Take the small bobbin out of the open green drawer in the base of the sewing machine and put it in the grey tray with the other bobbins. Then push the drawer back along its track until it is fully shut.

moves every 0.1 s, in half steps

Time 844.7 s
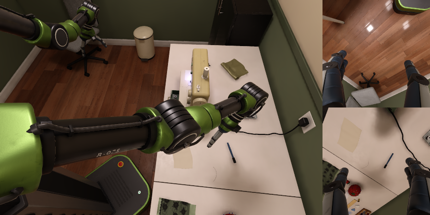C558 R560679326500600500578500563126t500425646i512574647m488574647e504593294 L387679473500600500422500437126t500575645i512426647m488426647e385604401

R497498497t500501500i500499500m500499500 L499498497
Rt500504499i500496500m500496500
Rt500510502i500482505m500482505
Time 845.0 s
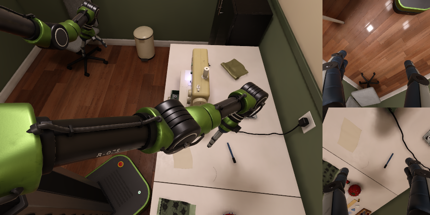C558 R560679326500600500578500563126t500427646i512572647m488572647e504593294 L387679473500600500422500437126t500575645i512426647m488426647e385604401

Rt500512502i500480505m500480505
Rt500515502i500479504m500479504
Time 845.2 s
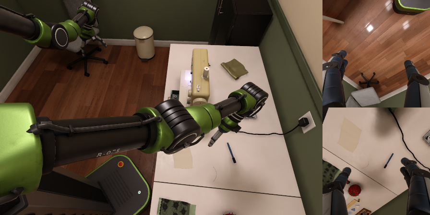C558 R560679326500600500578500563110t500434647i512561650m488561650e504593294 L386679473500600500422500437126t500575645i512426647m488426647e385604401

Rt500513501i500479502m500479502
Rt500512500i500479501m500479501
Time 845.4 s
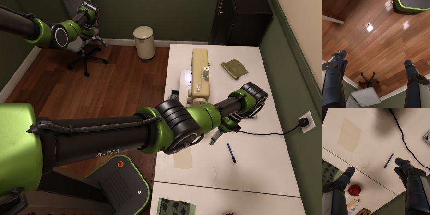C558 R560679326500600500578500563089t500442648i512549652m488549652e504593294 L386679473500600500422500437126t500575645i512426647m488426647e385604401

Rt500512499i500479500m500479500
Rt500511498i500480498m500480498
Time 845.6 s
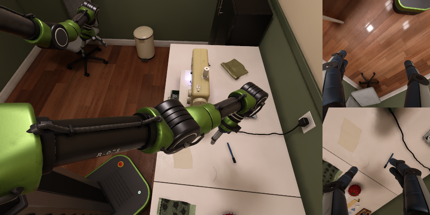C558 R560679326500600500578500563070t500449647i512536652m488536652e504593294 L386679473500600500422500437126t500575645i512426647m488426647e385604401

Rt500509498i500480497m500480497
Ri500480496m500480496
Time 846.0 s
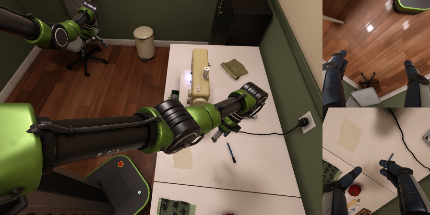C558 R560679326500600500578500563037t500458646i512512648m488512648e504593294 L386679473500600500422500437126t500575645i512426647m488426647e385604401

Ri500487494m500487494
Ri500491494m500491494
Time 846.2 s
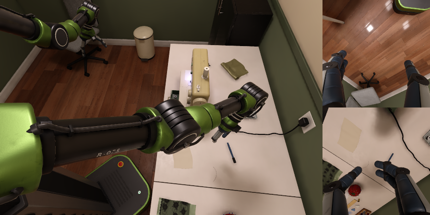C558 R560679326500600500578500563028t500458646i512503644m488503644e504593294 L386679473500600500422500437126t500575645i512426647m488426647e385604401

Ri500494495m500494495
Ri500498498m500498498
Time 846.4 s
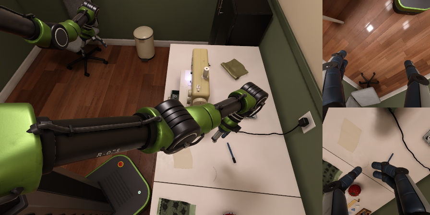C558 R560679326500600500578500563023t500458646i512498640m488498640e504593294 L386679473500600500422500437126t500575645i512426647m488426647e385604401

R494500504501504498500i500498498m500498498
R488502515503512497500i500498498m500498498
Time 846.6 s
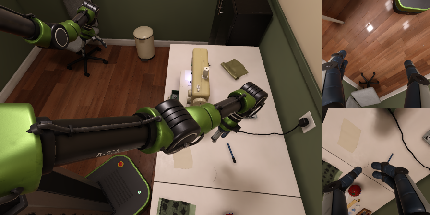C558 R560679326500600500578500562022t500458646i512498640m488498640e504593294 L386679473500600500422500437126t500575645i512426647m488426647e385604401

R479506535504526493500
R468506555506540487500i500498498m500498498
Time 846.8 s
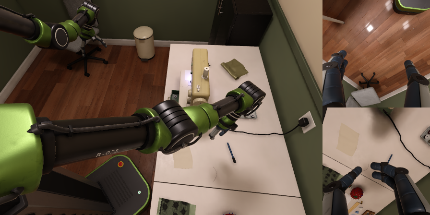C558 R558680330503600501583497555021t500458646i512496638m488496638e503594294 L386679473500600500422500437126t500575645i512426647m488426647e385604401

R456500574506554483500i500498498m500498498
R445490585507564481500i500498498m500498498
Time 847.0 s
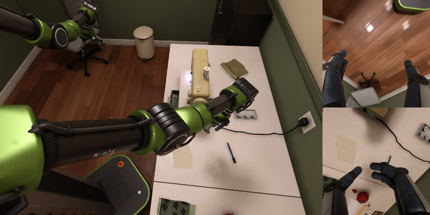C558 R555680337509600502591491540020t500458646i512495637m488495637e499597295 L386679473500600500422500437126t500575645i512426647m488426647e385604401

R433476589509570480500
R423462588510572482500
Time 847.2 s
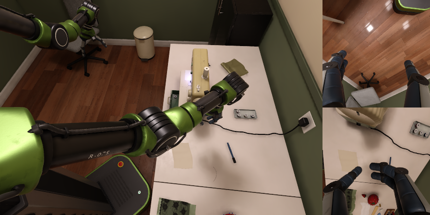C558 R549678345516599501597484520019t500458646i512495637m488495637e493602295 L386679473500600500422500437126t500575645i512426647m488426647e385604401

R416448583512574485500
R412440578513574487500
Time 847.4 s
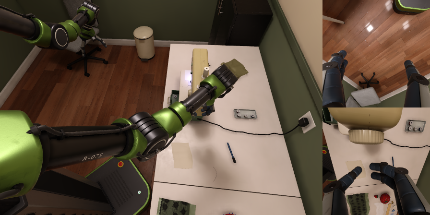C558 R542673353521598500598479497019t500458646i512495636m488495636e485607294 L386679473500600500422500437126t500575645i512426647m488426647e385604401

R411436575514576490500
R413436576516576495500
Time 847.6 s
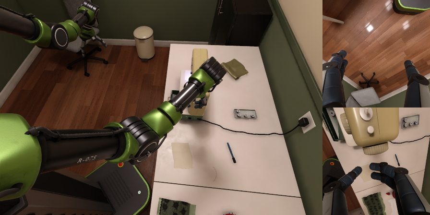C558 R534667360524597499594477474019t500458646i512495636m488495636e479610293 L386679473500600500422500437126t500575645i512426647m488426647e385604401

R418442580519574500500
R425448584522574503500
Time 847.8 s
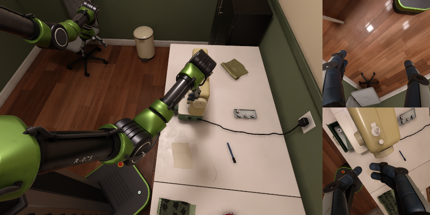C558 R527662367524597499586479453019t500458646i512495636m488495636e474612292 L386679473500600500422500437126t500575645i512426647m488426647e385604401

R433458589523574508500
R440464594524572510500
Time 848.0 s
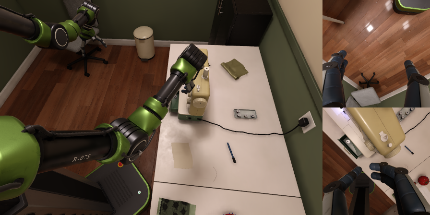C558 R521659375522598501573484434019t500458646i512495636m488495636e471613293 L386679473500600500422500437126t500575645i512426647m488426647e385604401

R450470597525572513500
R455474599526570515500
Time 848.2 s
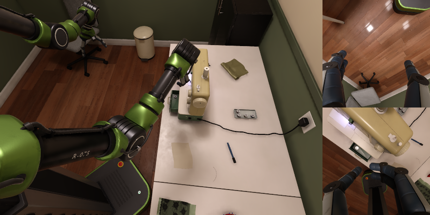C558 R517656384518598503557492418019t500458646i512495636m488495636e470612295 L386679473500600500422500437126t500575645i512426647m488426647e385604401

R459476600528570516500
R460474596530570517500
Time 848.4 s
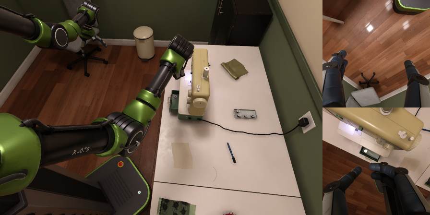C558 R513654393514599508539502408019t500458646i512495636m488494636e469612298 L386679473500600500422500437126t500575645i512426647m488426647e385604401

R462472586530566517500
R463468572531558515500
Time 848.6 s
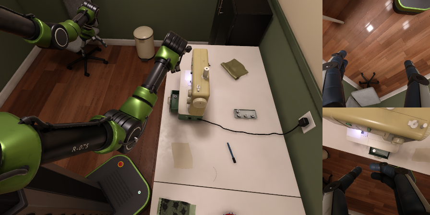C558 R510652401511598514519511403019t500458646i512495636m488494636e467611300 L386679473500600500422500437126t500575645i512426647m488426647e385604401

R465468552528546512500
R470470532523534508500
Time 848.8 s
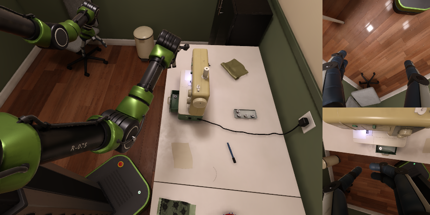C558 R507649406510597520506520402019t500458646i512495636m488494636e465611300 L386679473500600500422500437126t500575645i512426647m488426647e385604401

R480478514513522505500
hold
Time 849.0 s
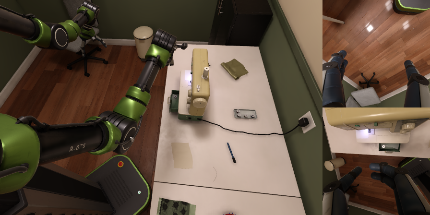C558 R505647408510597523499523403019t500458646i512495636m488494636e464612299 L386679473500600500422500437126t500575645i512426647m488426647e385604401

hold
hold
hold
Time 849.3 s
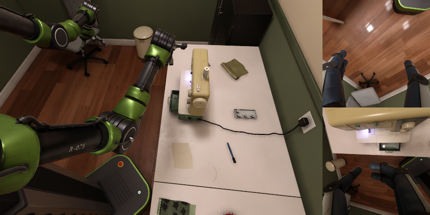C558 R505647408510597523498524403019t500458646i512495636m488494636e463612299 L386679473500600500422500437126t500575645i512426647m488426647e385604401

R499498497
hold
R498496495
hold
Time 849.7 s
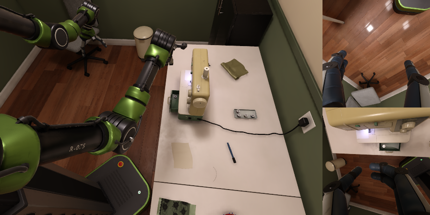C558 R505647408510597523499524403019t500458646i512495636m488494636e463612299 L386679473500600500422500437126t500575645i512426647m488426647e385604401

hold
R499498496
hold
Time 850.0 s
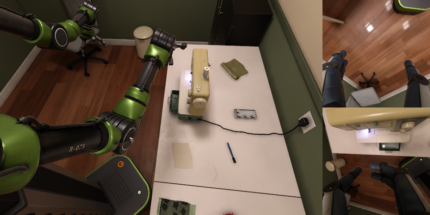C558 R505647407510597523499524403019t500458646i512495636m488494636e463612299 L386679473500600500422500437126t500575645i512426647m488426647e385604401

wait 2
R499504496e501504503 L499502496e501504503
R499514496e501514503 L501512496e501514503
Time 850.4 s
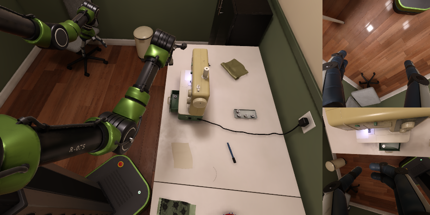C558 R504648407510597523499524403019t500458646i512495636m488494636e463612299 L386680473500600500422500437126t500575645i512426647m488426647e385604401

R501526496e501528503 L501526496e501526503
R501538498e501540503 L501538498e501538504
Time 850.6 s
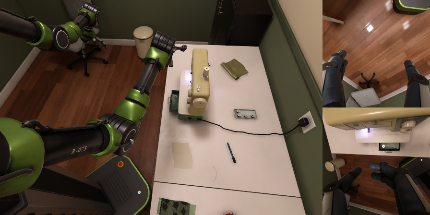C558 R505650407510597523499524403019t500458646i512495636m488494636e463615299 L387682473500600500422500437126t500575645i512426647m488426647e385606401

R501550498e501548503 L499550497e501546504
R499560497e500552500 L499560497e502548507
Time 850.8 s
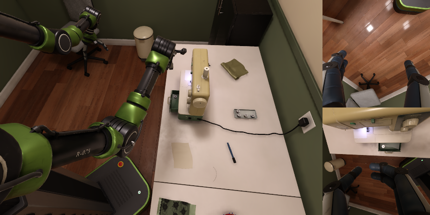C558 R505655407510597523499524403019t500458646i512495636m488494636e463619299 L386687473500600500422500437126t500575645i512426647m488426647e385610401

R499562497e500552500 L499562497e502548507
R499558497e500552500 L499556496e502548505
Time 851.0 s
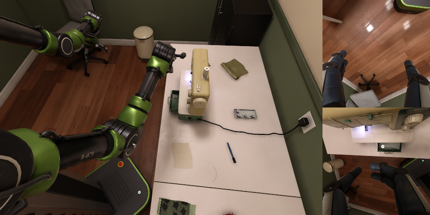C558 R505661407510597523499523403019t500458646i512495636m488494636e463624299 L386693473500600500422500437126t500575645i512426647m488426647e385615401

R499552497e502550501 L499550496e501548503
R499550496e502550501 L499548496e501548503
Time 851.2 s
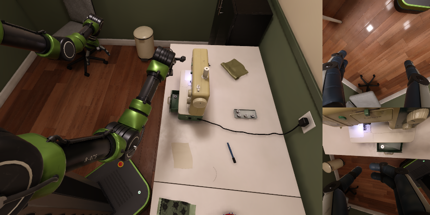C558 R504666407510597523499524403019t500458646i512495636m488494636e463628299 L386698473500600500422500437126t500575645i512426647m488426647e385619401

R499550496e502550501 L499550496e502548505
R501548496e501550503 L501548498e501548504
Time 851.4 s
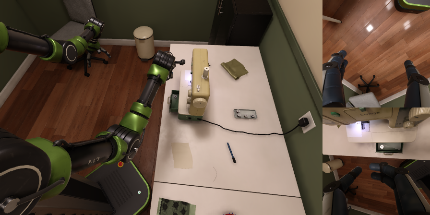C558 R504670407510597523499524403019t500458646i512495636m488494636e463633299 L386702473500600500422500437126t500575645i512426647m488426647e385624401

R501550498e501550503 L501550498e501548504
R501550498e501550503 L501550498e501548504
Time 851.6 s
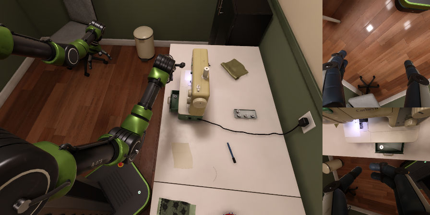C558 R505675407510597523499524403019t500458646i512495636m488494636e463637299 L386707473500600500422500437126t500575645i512426647m488426647e385628402

R499548497e501550503 L499548496e501550503
R499548497e501550503 L499546497e501550503
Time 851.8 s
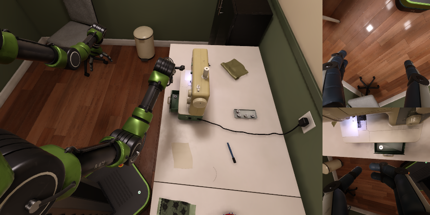C558 R505679407510597523499524403019t500458646i512495636m488494636e463642299 L387711473500600500422500437126t500575645i512426647m488426647e385633402

R499548497e501550503 L499548497e501550503
R501552498e501552503 L499552497e501550504
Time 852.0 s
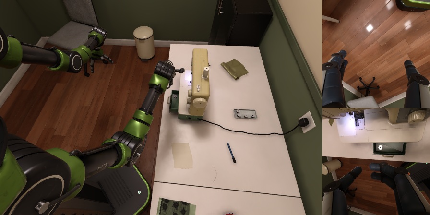C558 R505684407510597523499524403019t500458646i512495636m488494636e463647299 L386716473500600500422500437126t500575645i512426647m488426647e385638401

R501554498e501552503 L499552496e501550504
R501552498e502552501 L501550496e501550503
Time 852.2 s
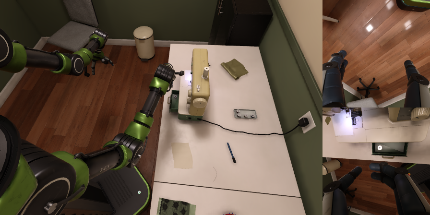C558 R505689407510597523499524403019t500458646i512495636m488494636e463651299 L386721473500600500422500437126t500575645i512426647m488426647e385642402

R499550496e502552501 L501550498e501550503
R499550496e502552501 L501550498e501550503
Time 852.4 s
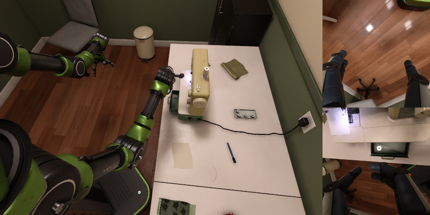C558 R505693407510597523499524403019t500458646i512495636m488494636e463656299 L387725473500600500422500437126t500575645i512426647m488426647e385647401

R499548496e502552501 L499548497e501550503
R499542497e501550503 L499540497e500552500
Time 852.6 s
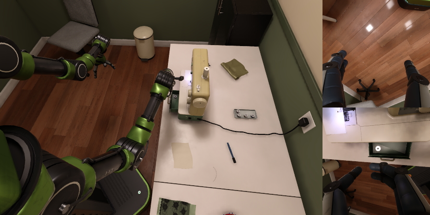C558 R505698407510597523499524403019t500458646i512495636m488494636e463661299 L387730473500600500422500437126t500575645i512426647m488426647e385652402

R499532497e501544503 L499530497e500546500
R501520498e501528503 L499518496e500530500
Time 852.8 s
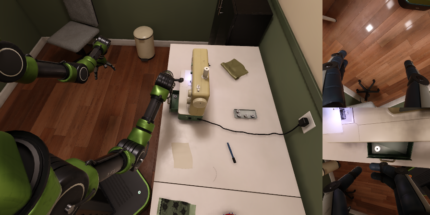C558 R505700407510597523499524403019t500458646i512495636m488494636e463665299 L386732473500600500422500437126t500575645i512426647m488426647e385656401

hold
hold
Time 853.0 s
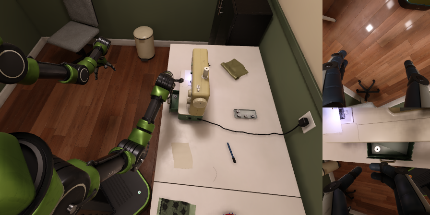C558 R505701407510597523499524403019t500458646i512495636m488494636e463667299 L386733473500600500422500437126t500575645i512426647m488426647e385658401

R499500497 L499500497
hold
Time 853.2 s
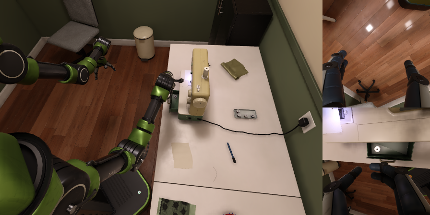C558 R505701407510597523499524403019t500458646i512495636m488494636e463667299 L386733473500600500422500437126t500575645i512426647m488426647e385658401

hold
hold
R508512494
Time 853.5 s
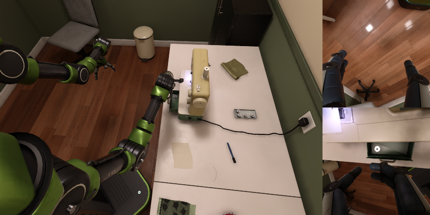C558 R505701407510597523499524403019t500458646i512495636m488494636e463666299 L386733473500600500422500437126t500575645i512426647m488426647e385658401

R517526493502500501500
R531544490
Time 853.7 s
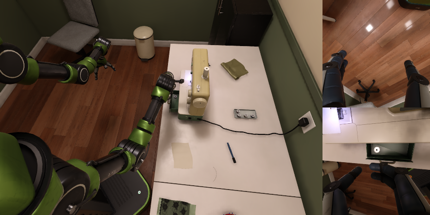C558 R506703407510597523499524403019t500458646i512495636m488494636e464667299 L386733473500600500422500437126t500575645i512426647m488426647e385658401

R538556488
R537562490
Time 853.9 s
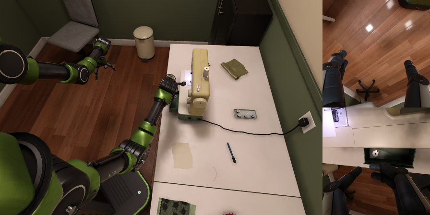C558 R509708406510597524498524403019t500458646i512495636m488494636e465666299 L386733473500600500422500437126t500575645i512426647m488426647e385658401

R529562491
R519556494
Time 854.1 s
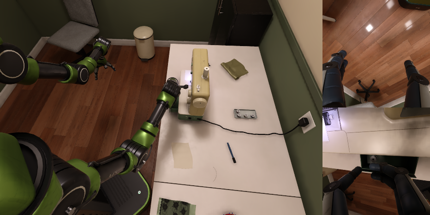C558 R512713406510597524498524403019t500458646i512495636m488494636e466666299 L386733473500600500422500437126t500575645i512426647m488426647e385658401

R508550494
R503546497
